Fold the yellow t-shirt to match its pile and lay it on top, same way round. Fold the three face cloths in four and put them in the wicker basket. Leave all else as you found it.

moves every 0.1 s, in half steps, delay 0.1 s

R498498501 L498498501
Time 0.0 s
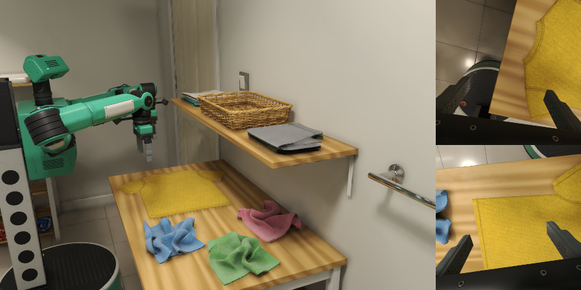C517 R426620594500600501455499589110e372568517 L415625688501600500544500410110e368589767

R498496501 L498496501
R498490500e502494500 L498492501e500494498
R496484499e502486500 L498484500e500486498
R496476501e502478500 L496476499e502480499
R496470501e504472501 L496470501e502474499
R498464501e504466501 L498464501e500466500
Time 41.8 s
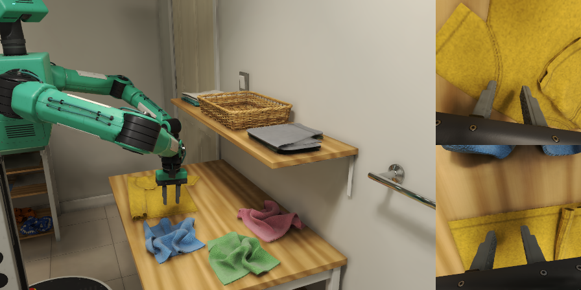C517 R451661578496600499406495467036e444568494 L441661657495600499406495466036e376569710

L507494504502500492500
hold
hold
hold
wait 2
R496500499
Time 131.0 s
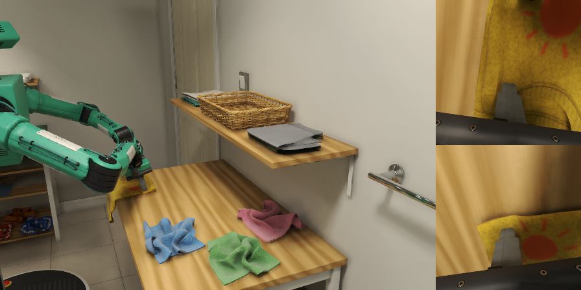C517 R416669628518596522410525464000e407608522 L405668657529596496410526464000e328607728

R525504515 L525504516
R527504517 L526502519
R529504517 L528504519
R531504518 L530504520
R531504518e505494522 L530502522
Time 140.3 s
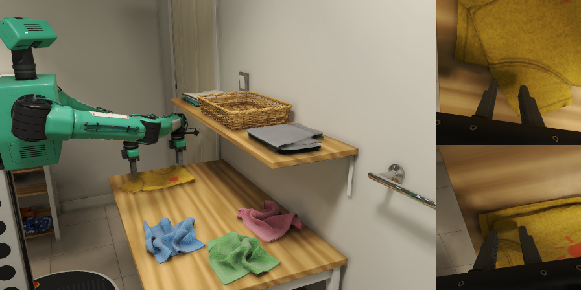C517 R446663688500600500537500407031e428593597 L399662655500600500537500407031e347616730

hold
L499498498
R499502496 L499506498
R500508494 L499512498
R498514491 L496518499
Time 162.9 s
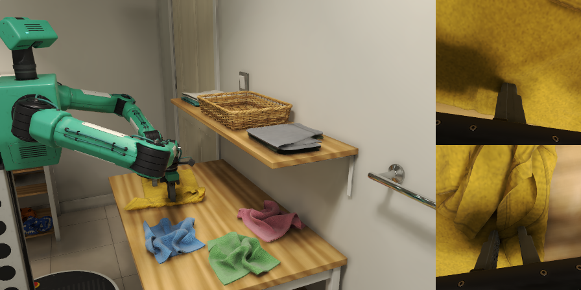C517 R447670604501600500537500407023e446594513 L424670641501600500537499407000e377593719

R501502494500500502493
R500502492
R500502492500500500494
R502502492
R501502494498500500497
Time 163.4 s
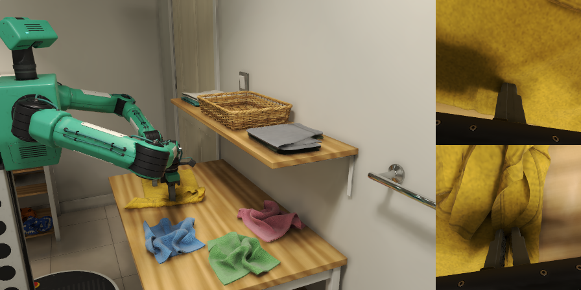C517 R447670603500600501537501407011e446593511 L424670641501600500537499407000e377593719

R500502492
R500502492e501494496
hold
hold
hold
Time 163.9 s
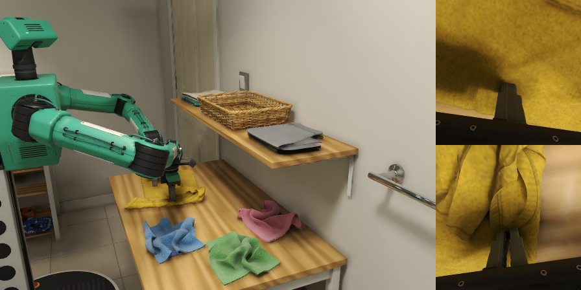C517 R448670602500600500537500407006e446592511 L424670641501600500537499407000e377593719

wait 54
R500496494504500501500
R500488490505500503500
R501484488507500504495
R500480490512500503500
R501478488512500503500
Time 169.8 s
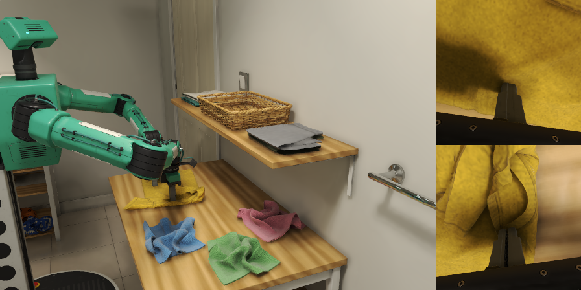C517 R448668600498600505537505407002e445592507 L425670641500600500537500407000e377593719

R501478486511500505500
R501480486513500505500
R502482484515500506500
R502482484516500508500
R502484484516500508500
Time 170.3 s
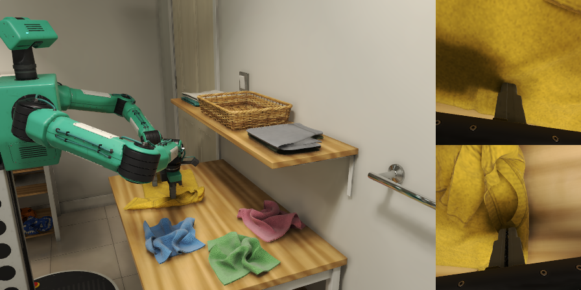C517 R449663596494598517536518409002e441590496 L425670641501600500537500407000e377593719

R502486482517500506500
R502490482517500506500
R502494482517500506500
R502498482517500506500
R502500484517500506500
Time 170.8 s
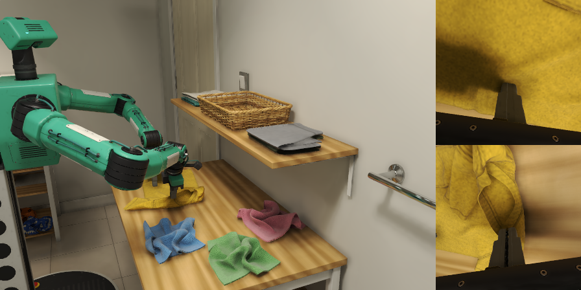C517 R450661591487594532535535413002e436589485 L425670641500600500537500407000e377593719

R502504484515500506500
R502506484515500506500
R502508484515500506500
R501510486513500505500
R501512488513500505500
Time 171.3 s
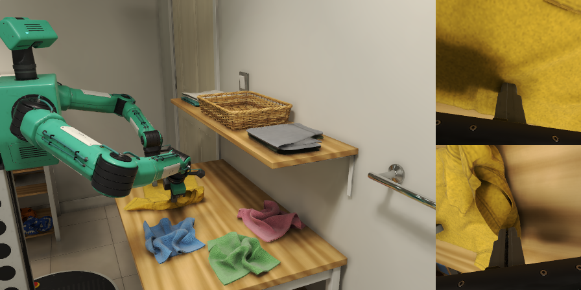C517 R451662586482587545532549419002e430591477 L425670641500600500537500407000e377593719

R501512488511500505500
R501510488512500503500
R500510490510502502500
R500510492508502502500
R499506496504500501500
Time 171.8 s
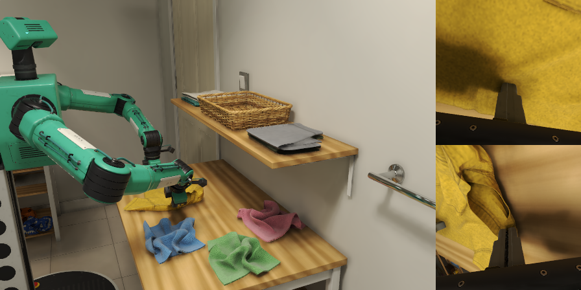C517 R452666583479582554530558424002e426592473 L425670641500600500537500407000e377593719

hold
hold
hold
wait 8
R501500488
R504504476500500500510
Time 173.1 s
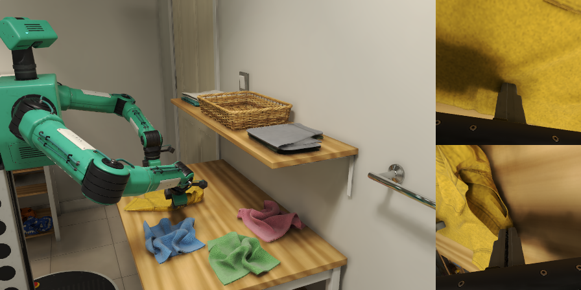C517 R452666583479581555530559425002e425593472 L425670641500600500537500407000e377593719

R503502480500500500508
R500496492500500500514
R499492498494500499500
R500492498487500495506e514486510
R500496498482500491500
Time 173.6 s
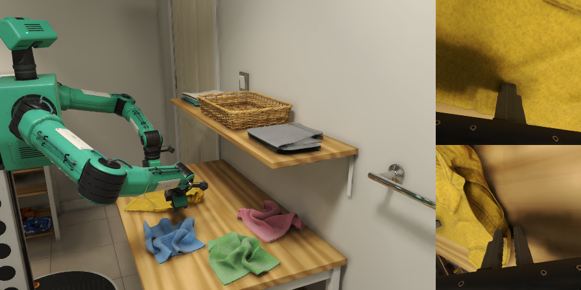C517 R453666579480583552530556423019e424592470 L425670641500600500537500407000e377593719

R499498496478500490503
R500498494475500492500
R500498494475500492500
R498500493474500489500
R500502492474500489500
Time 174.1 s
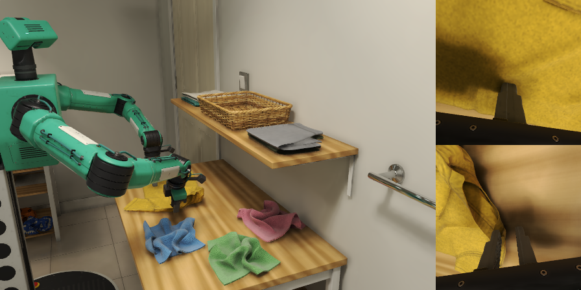C517 R453666577487593534534536413022e428589474 L425670641500600500537500407000e377593719

R500504492474500489500
R501506488472500489503
R503506480470500488500
R505508472470500488500
R506506467478500490500
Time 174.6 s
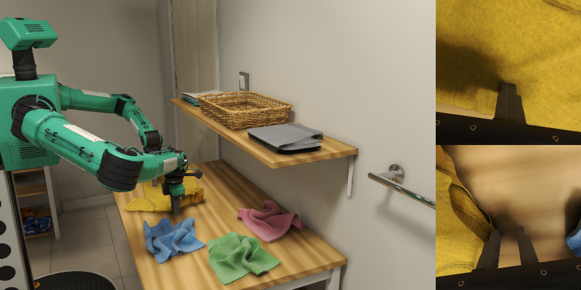C517 R454668573497600509536509407025e433588480 L425670641500600500537500407000e377593719

R507502465487500495500
R506500460
R505494462498500500505
R503472470e489478479
R503452480
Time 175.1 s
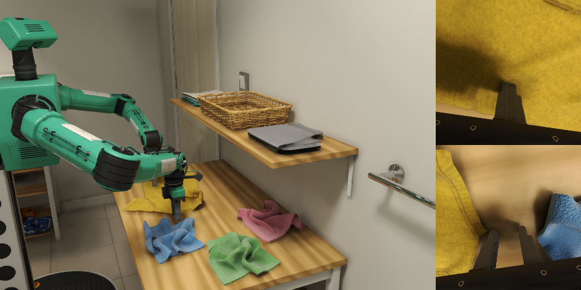C517 R456668563500600500536500407030e431587478 L425670641500600500537500407000e377593719

R502460490
R499484498
hold
hold
hold
R509478523501500494510
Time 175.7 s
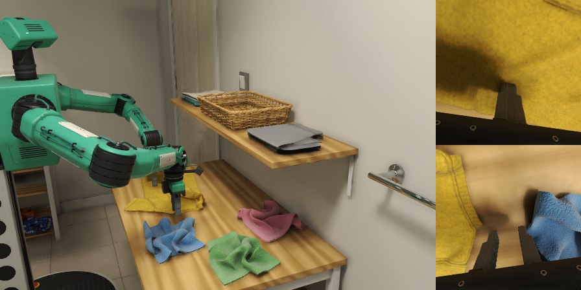C517 R457662561500600500537500407030e430583475 L425670641500600500537500407000e377593719

R522460545505500489515
R527458556505500487500
R527472558505500487503
R530480561506500485500
R530488563506500483500
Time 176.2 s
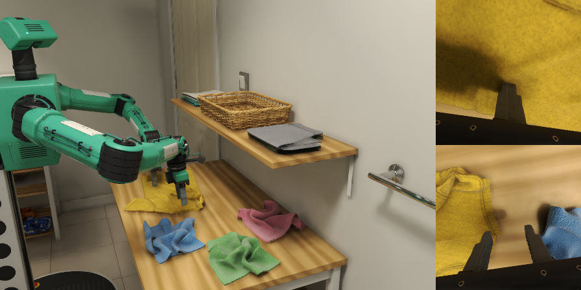C517 R463655572509600504536500407048e434582481 L425670641500600500537500407000e377593719

R529492567507500481500
R527494566506500483500
R516494543505500489500
R504496516
hold
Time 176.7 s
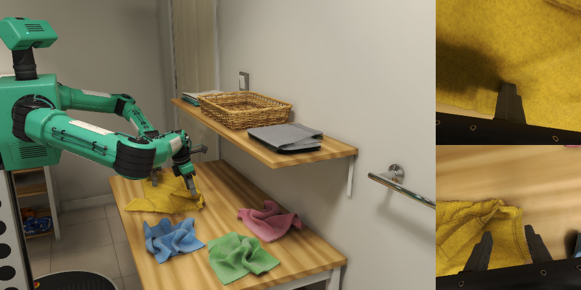C517 R470653587522597509536500407048e440585491 L425670641500600500537500407000e377593719

hold
R495498505501512504500 L498482501
R491498512502526507497e508500516 L495462505
R488498516504532507500 L494460507500508500500
R488498516505532505500 L494470509500516500500
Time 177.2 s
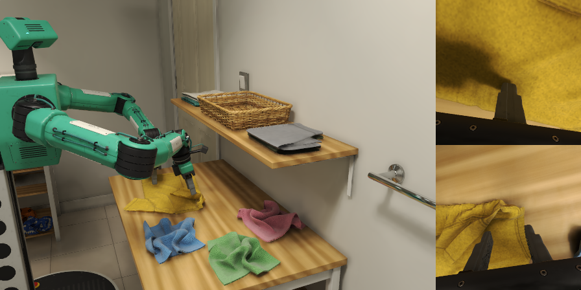C517 R469653588521597508528502404045e441585493 L424666642500600500537500407000e377591720

R488498514505532505500 L493478513500524500500
R490498514505532505500 L492482515500530500510
R490498516505532505500 L490486516500532500508
R488498516503532503497 L487488519500532500509
R488500516503532503500 L486488523500532500500
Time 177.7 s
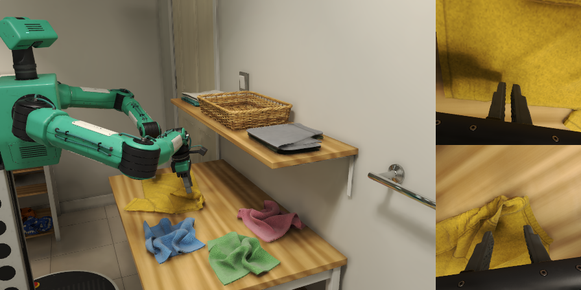C517 R467653592518598507498507400045e442587497 L423661645500600500515500401006e375587723

R488500516505532503500 L484488523500534500505
R488498516505532505500 L484490523500534500500e488480516
R488498516505532505500 L486492523500532500504
R488500516505532503500 L486492523500532500500
R488500516503532503497e506504518 L486492523500532500504
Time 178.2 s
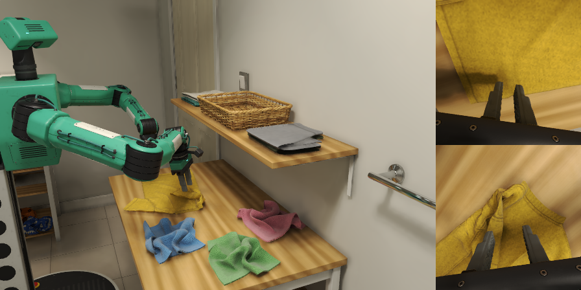C517 R464653596516599506468511406042e443590501 L419658651500600500484500401017e371583728

R485498517503532505500 L486494521500534500500
R487498517505532505496 L486496521500534500500
R485500517505532503500 L487498519500532500500
R487500517503532503500 L490498516500530500504
R487500517501532504500 L490498514500530500500
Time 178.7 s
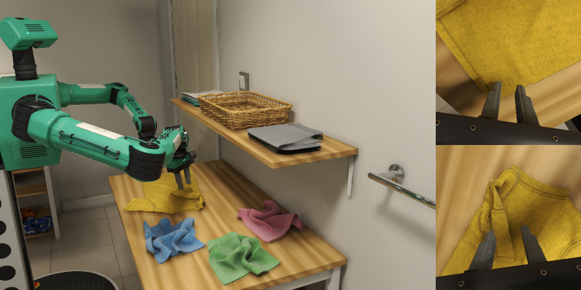C517 R461654601513599505441512420038e444592505 L416657657500600500455500411021e366580732

R485502517500532506500 L490498514500530500500
R485504517501532504500 L490498514500530500500
R485504517501532504497 L490498514500528500504
R485506519501532504500 L490498514500528498500e490490508
R485506517500532506500 L491500512500530498500e492490506
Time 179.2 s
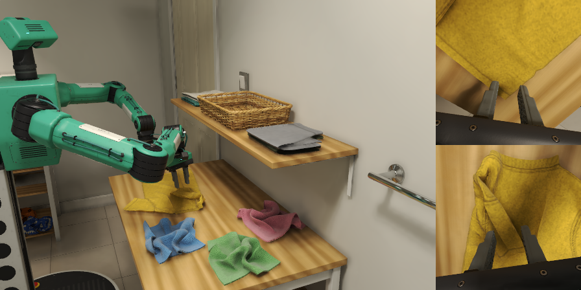C517 R458655605510599503419510442038e445596511 L414657661500600500432500426029e362579735

R485508517500532506496 L491500512500530500500
R483508518501534504500 L491498512500528500504
R483508520501534504500 L493496513500528500500
R483508520501532504500 L493498511500530500500
R485510519501532504500 L493500511500530500500
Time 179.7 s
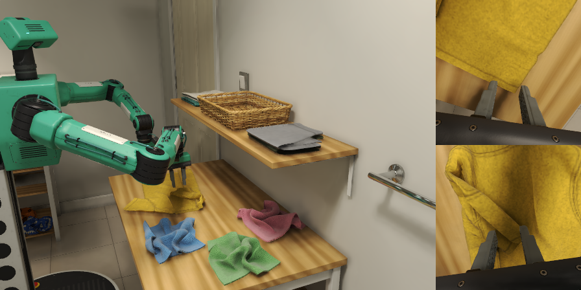C517 R454657611505600501405505469034e445600517 L412657664500600500415500447033e359577737

R483512520501532504497 L491500510500530500503
R483512520501532504500 L492498508500530500500
R485510519501530504500e500510525 L494498507500526500500
R491506512499518504500 L497498505500516500500
R495500503500506502500 L498498501
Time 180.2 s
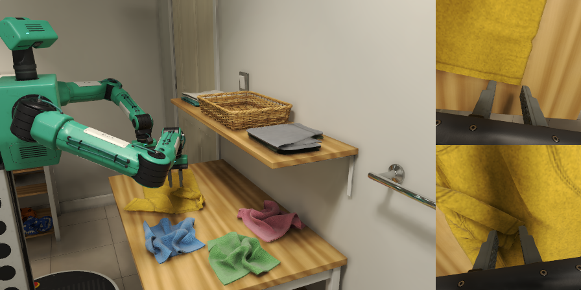C517 R450661616501600500400501498031e445604522 L411657667500600500404500472036e357576738

hold
hold
hold
hold
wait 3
R500506498
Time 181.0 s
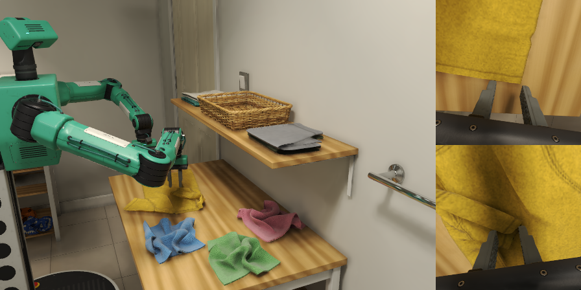C517 R450661617500600500400500501031e445604523 L411657667500600500403500475036e357576739

R501514496
R501520496
R501522496
R501524496
R501524496
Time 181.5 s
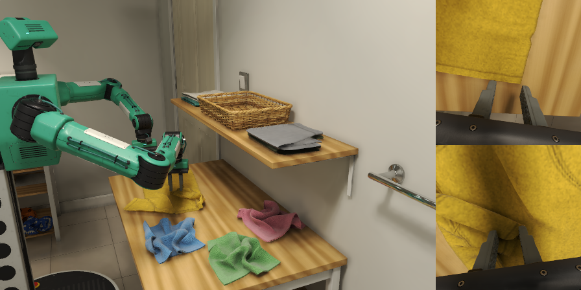C517 R450666616500600500400500501031e444606523 L411657667500600500403500475036e357576738

R501520496
R501516496
R500510498
hold
hold
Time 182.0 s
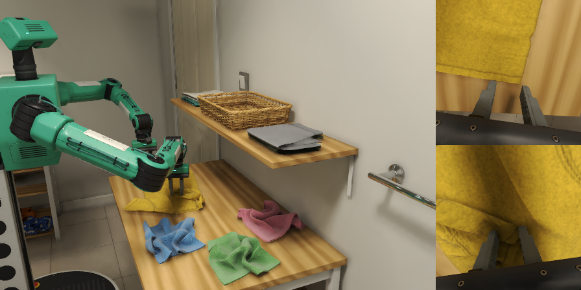C517 R451670616500600500400500501031e443608522 L411657667500600500403500474036e357576738

R502502499500500498494
R504502499500500498490
R505502497500500500500
R507502498500500500490
R507502498
R506502500500500500490
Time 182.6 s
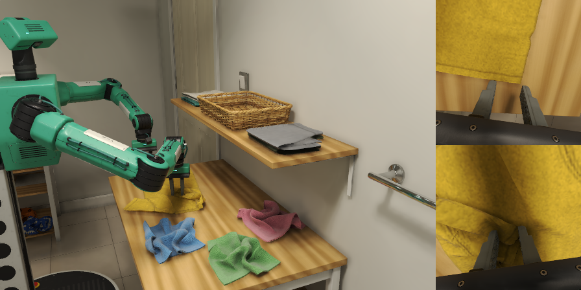C517 R452670616500600500400500501021e443608522 L411657667500600500403500474036e357576738

R506502500500500500490
R507502498500500500490
R505502497500500500494
hold
R502502499
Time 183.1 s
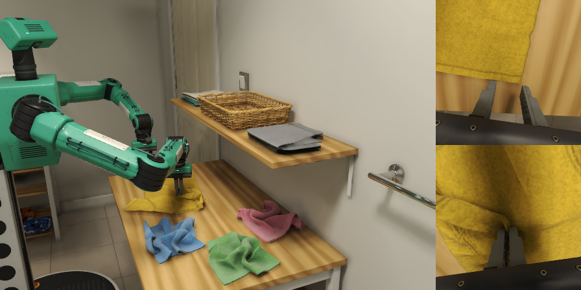C517 R454670616500600500400500501005e443607522 L411657667500600500403500475036e357576738

hold
hold
hold
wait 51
R502480492502496490500
R507458487507490481500
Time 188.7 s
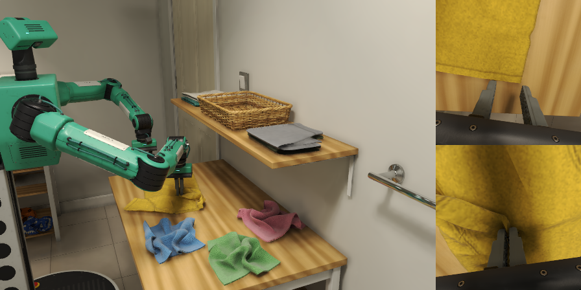C517 R454669615501600500400501500004e443607523 L411657667500600500403500474036e357576738

R512448484508488477500
R515448483508488477500
R521452481506488475500
R528454478507488473500
R534454478507490473500
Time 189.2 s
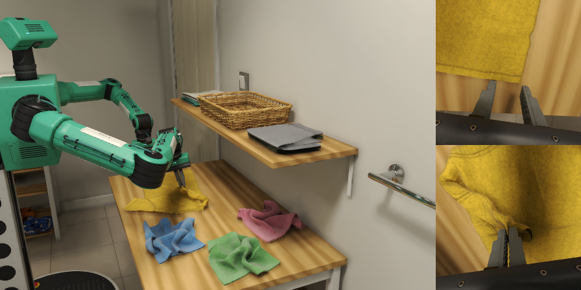C517 R459657611522597508403523490004e444602514 L411657667500600500403500475036e357576739

R538456479506490475500
R540462481506488475500
R543466486507490473500e497478470
R546468491507492473500
R551470494506492475500
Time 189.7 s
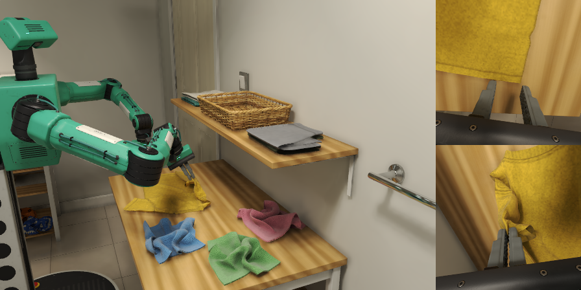C517 R470647606544588517413546484004e443595504 L411657667500600500403500474036e357576739

R554476499504492474500
R557480502505494472500
R556488506506496477500
R551498509506498483500
R549510512506500485500
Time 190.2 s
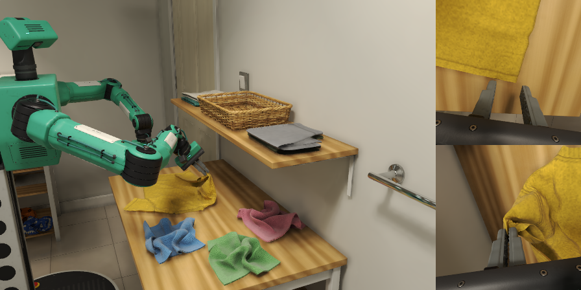C517 R485642607561576524426565482004e442594501 L411657667500600500403500474036e357576738

R545518511505500487500
R527514507
R510502502501500496500
hold
hold
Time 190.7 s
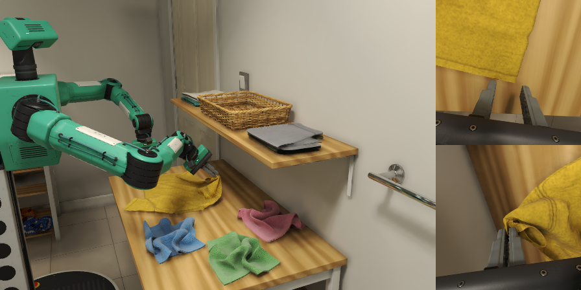C517 R493645609566571526431571484004e442597502 L411657667500600500403500475036e357576738

hold
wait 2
L528504497500496500500e522500487
L559508496500492500497e542502473
L572508493500490500500
L572508493500488498500
